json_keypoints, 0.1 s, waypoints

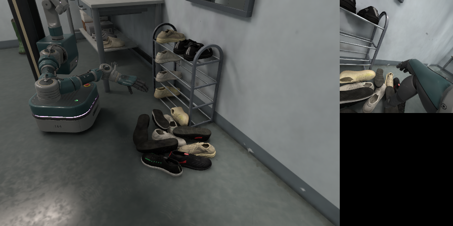R 569 -206 390, 46 16 -87, 88 -20 43, 96, tips 15 -11 123, 21 104 125, 4 104 125, -13 104 122, -27 101 104. Base. Camera 769 -1406 1057, -1 82 -57, 100 3 2
{"arm": {"points": [513.6, -224.8, 495.3, 517.7, -194.4, 365.6, 619.9, -217.9, 415.2], "thumb": [14.8, -10.7, 123.2], "index": [21.2, 104.3, 124.6], "middle": [3.8, 104.4, 125.1], "ring": [-12.9, 104.3, 121.9], "little": [-27.0, 100.5, 104.3]}, "base": [0.0, 0.0, 0.000]}

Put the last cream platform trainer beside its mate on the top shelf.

{"arm": {"points": [483.3, -272.5, 461.1, 484.4, -247.1, 330.3, 587.8, -266.9, 378.6], "thumb": [14.9, -10.0, 123.2], "index": [21.2, 104.5, 124.6], "middle": [3.8, 104.6, 125.1], "ring": [-12.9, 104.5, 121.8], "little": [-27.6, 103.0, 102.8]}}
